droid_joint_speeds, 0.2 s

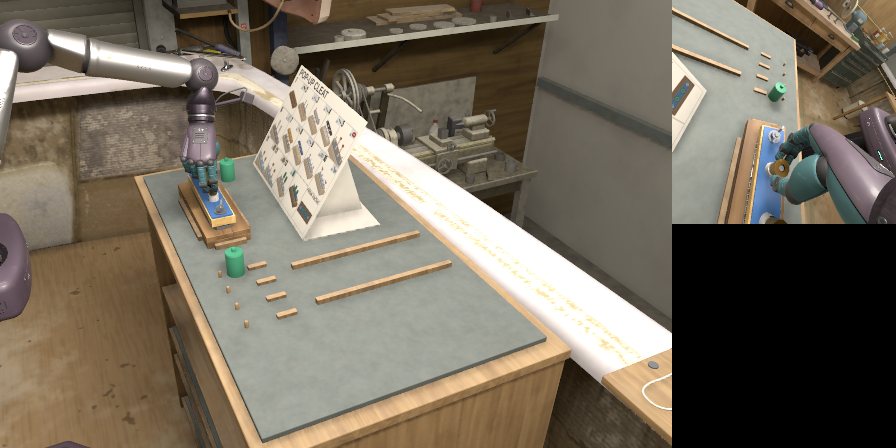R joints -51 54 -52 72 17 85 119, 556 144 119, 8 16 -98, -42 -89 -18, 19, tips 16 28 124, 24 63 125, 6 63 125, -10 43 56, -22 42 51. Torso joints 705. Base. Camera 267 -1140 792, 36 77 -52, 91 -42 0

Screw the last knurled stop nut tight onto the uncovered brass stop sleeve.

[0.20, 0.12, -0.01, -0.23, 0.39, 0.43, 0.86, 0.95, 0.000, 0.000, 0.000, 0.000, 0.000, 0.000, 0.000, 0.000, 0.000, 0.000, 0.000, 0.000, 0.000, 0.000, 0.000, 0.000, 0.000, 0.000, 0.00]
